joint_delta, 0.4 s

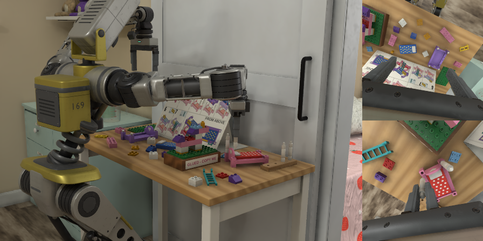R joints 118 75 -116 110 -84 89 -98, 388 -365 125, 1 -1 -100, 75 66 0, 13. L joints 130 23 -92 99 -51 98 -102, 338 48 324, 0 0 -100, 0 100 0, 110. Torso joints 305. Base. Camera -848 -1238 498, 72 66 -21, 68 -74 1

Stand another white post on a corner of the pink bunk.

R509496439509494451511487 L501500501498501501499500 T499 B500500500
